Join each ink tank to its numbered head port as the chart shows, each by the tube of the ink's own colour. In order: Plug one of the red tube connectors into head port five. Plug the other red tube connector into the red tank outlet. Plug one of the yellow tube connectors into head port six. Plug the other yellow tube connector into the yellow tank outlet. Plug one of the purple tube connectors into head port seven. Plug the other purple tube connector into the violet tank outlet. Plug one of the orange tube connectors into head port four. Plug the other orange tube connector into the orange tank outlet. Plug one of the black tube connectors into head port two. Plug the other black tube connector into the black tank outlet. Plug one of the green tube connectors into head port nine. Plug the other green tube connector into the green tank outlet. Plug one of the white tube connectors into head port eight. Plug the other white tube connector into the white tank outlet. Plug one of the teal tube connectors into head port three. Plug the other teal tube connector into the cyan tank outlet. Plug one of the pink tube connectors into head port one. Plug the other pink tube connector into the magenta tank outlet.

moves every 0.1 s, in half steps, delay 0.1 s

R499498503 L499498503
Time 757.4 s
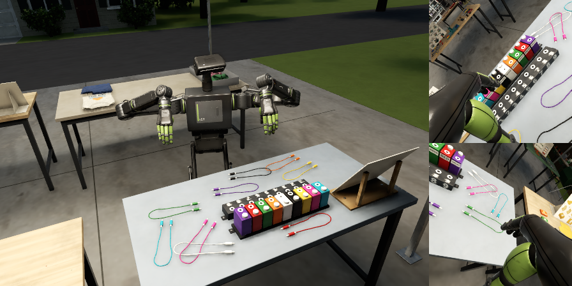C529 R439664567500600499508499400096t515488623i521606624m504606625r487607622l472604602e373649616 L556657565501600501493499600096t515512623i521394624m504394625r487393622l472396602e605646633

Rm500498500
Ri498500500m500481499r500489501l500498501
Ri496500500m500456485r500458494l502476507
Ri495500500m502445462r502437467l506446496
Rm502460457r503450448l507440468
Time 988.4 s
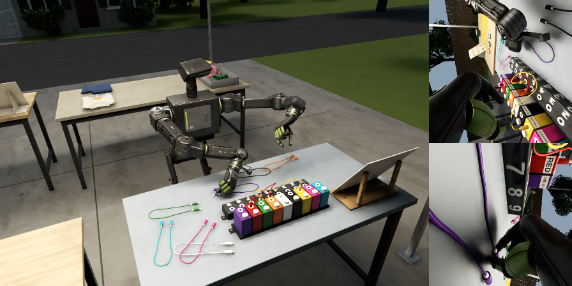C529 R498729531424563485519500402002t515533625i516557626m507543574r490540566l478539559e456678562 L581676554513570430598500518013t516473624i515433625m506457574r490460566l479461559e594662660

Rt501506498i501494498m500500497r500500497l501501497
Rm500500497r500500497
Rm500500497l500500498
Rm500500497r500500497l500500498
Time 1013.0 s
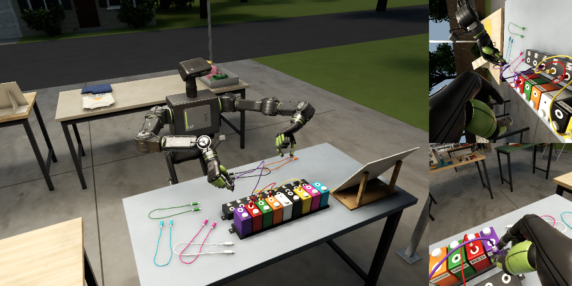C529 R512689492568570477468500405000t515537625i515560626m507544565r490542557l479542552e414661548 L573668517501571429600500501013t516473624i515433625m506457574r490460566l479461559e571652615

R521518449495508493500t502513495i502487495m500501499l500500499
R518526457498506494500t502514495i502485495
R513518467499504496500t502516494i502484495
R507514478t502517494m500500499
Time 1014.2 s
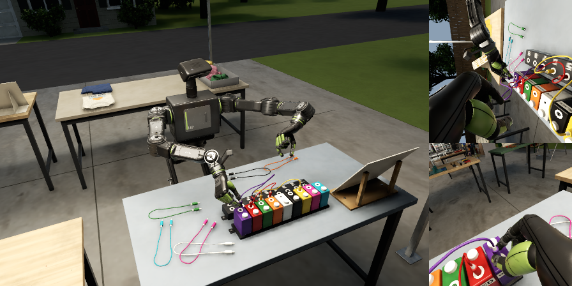C529 R518697477569567472462500408000t515537624i516560626m507545563r490543557l478542552e426667549 L573668517501571429600500501013t516473624i515433625m506457574r490460566l479461559e571651616

R497500499
R495504498
R496506500
R496506501
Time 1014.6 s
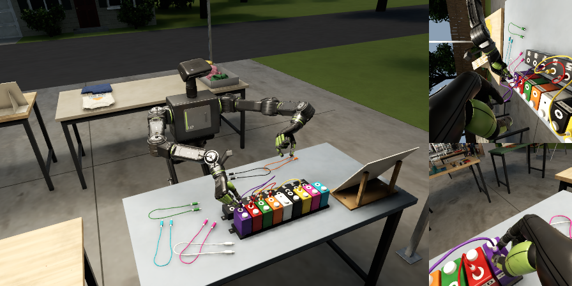C529 R518698477569567472462500408000t515537624i515560626m507545563r490543557l478542552e426668549 L573668517501571429600500501013t516473624i515433625m506457574r490460566l479461559e571651616

R498506501
R498506501
R499504503
hold
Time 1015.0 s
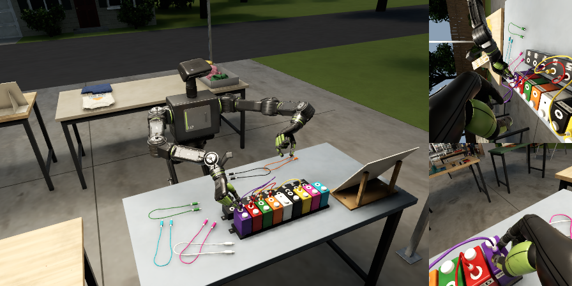C529 R518700477569566472462500408000t515537624i515560626m507545563r490543557l478542552e427669549 L573668517501571429600500501013t516473624i515433625m506457574r490460566l479461559e571651616

Rt502509498i502489497
Rt502511497i502488496r500500499
Rt502512496i502487495l501500499
Rt502514495i502485495m500500499
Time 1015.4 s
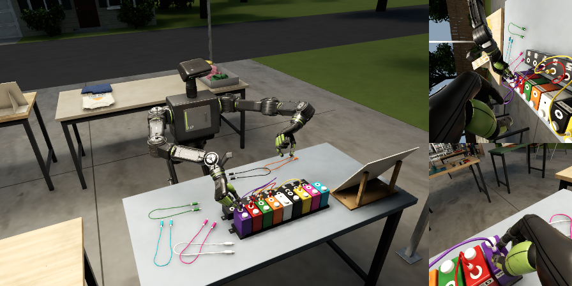C529 R518700477569566471462500408000t515537624i516560626m507545563r490543557l478542552e426669549 L573668517501571429600500501013t516473624i515433625m506457574r490460566l479461559e571651615

Rt502519493i503481493
R497504503t504528487i506472487m499500500
R497510503t504531485i506469484
R497514503t504531485i506469484
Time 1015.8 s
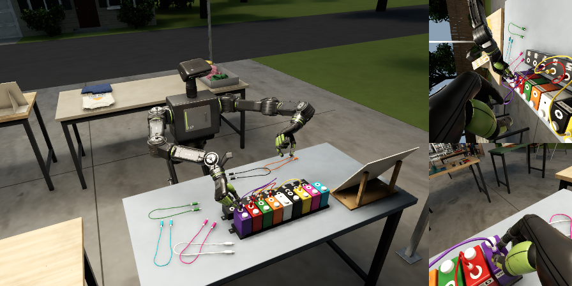C529 R518700477569566471462500408000t515538624i516559626m507545563r490543556l478541551e426669549 L573668517501571429600500501013t516473624i515433625m506457574r490460566l479461559e571651615

R499516503
R499516503t504531485i506469484
R499516503
R499516503
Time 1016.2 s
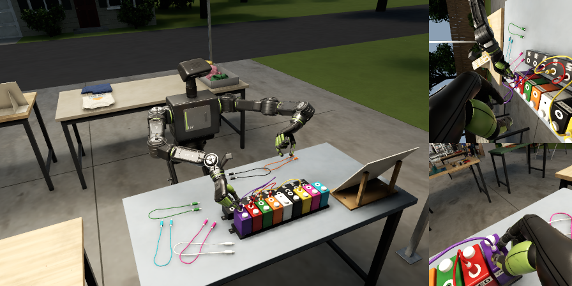C529 R518701477569566471462500408000t516538624i516559626m506545563r490543556l478541551e426670549 L573668518501571429600500501013t516473624i515433625m506457574r490460566l479461559e571651615

hold
hold
R501518504
R501520504
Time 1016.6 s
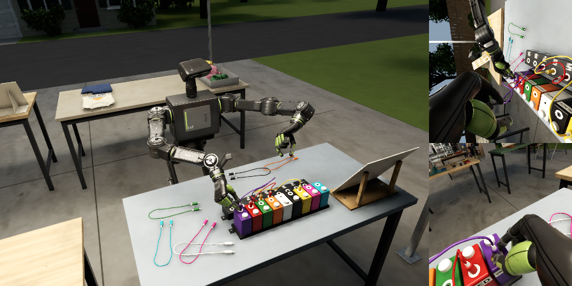C529 R517702477570566471462500408000t516538624i516559626m506545563r490543556l478541551e426670549 L573668518501571429600500501013t516473624i515433625m506457574r490460566l479461559e571651615

hold
hold
hold
R501520504
